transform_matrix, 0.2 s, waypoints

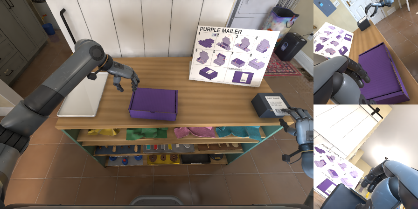R 475 -580 919, 91 -1 -42, 42 0 91, 35, tips 17 21 123, 26 73 125, 6 73 124, -15 73 121. L 576 132 994, 0 0 -100, -21 98 0, 36, tips 17 -20 123, 26 -73 125, 6 -73 124, -15 -74 121. Base. Head 0 53. Camera 125 0 1466, 61 0 -80, 0 -100 0
right matrix: 0.009 0.423 0.906 0.475 1.000 0.002 -0.011 -0.580 -0.006 0.906 -0.423 0.919; gripper: 0.035; thumb: 0.017 0.021 0.123; index: 0.026 0.073 0.125; middle: 0.006 0.073 0.124; ring: -0.015 0.073 0.121
left matrix: -0.978 -0.208 0.003 0.576 -0.208 0.978 0.004 0.132 -0.004 0.004 -1.000 0.994; gripper: 0.036; thumb: 0.017 -0.020 0.123; index: 0.026 -0.073 0.125; middle: 0.006 -0.073 0.124; ring: -0.015 -0.074 0.121
base: 0.000 0.000 0.000
head: 0.000 0.919

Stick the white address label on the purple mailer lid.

right matrix: 0.011 0.424 0.906 0.477 1.000 0.001 -0.012 -0.581 -0.006 0.906 -0.424 0.919; gripper: 0.036
left matrix: -0.978 -0.208 0.003 0.576 -0.208 0.978 0.004 0.132 -0.004 0.003 -1.000 0.994; index: 0.026 -0.072 0.124; ring: -0.015 -0.073 0.121
